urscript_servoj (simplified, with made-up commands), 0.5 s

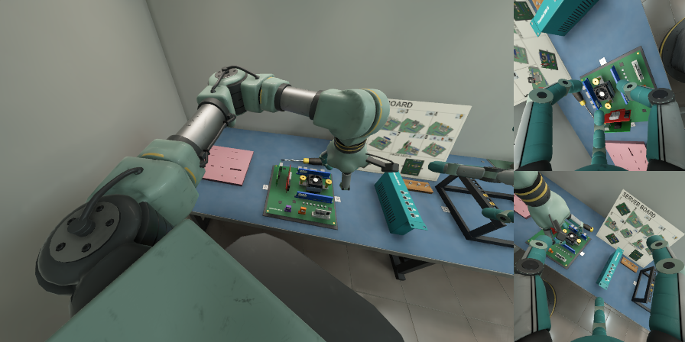R joints 78 47 -36 136 -133 106 -77, 455 -132 373, 60 54 -60, 60 -79 -11, 142, tips 0 -82 147, 71 41 147, -71 41 147. L joints 94 27 -84 118 108 -108 151, 497 52 204, 38 -11 -92, -84 -46 -30, 59, tips 0 38 146, 32 -19 146, -32 -19 146. Torso joints 365. Base. Head 38 48. Camera 87 47 578, 52 41 -75, 61 -79 0
right: servoj([1.3578, 0.8240, -0.6214, 2.3655, -2.3272, 1.8586, -1.3363])
right: rq_move(0)
right: set_thumb([0.000, -0.082, 0.147])
right: set_index([0.071, 0.041, 0.147])
right: set_middle([-0.071, 0.041, 0.147])
left: servoj([1.6343, 0.4742, -1.4672, 2.0575, 1.8823, -1.8799, 2.6376])
left: rq_move(150)
left: set_thumb([0.000, 0.038, 0.146])
left: set_index([0.032, -0.019, 0.146])
left: set_middle([-0.032, -0.019, 0.146])
set_torso([0.365])
set_base([0.000, 0.000, 0.0000])
set_head([0.6594, 0.8405])

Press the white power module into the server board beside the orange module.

right: servoj([1.3555, 0.8251, -0.6212, 2.3683, -2.3283, 1.8578, -1.3349])
left: servoj([1.4425, 0.5164, -1.3522, 1.9417, 1.3984, -1.7366, 2.3846])
left: rq_move(148)
left: set_thumb([0.000, 0.037, 0.147])
left: set_middle([-0.033, -0.019, 0.146])
set_base([0.000, 0.000, 0.0001])
